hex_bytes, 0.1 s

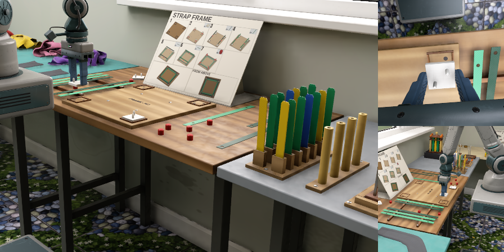R -336 344 1499, 1 100 0, -72 0 70, 45. Base. Camera 422, 1 31 95, 100 -3 0

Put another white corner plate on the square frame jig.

7FD7FB892800800800AE8800800800
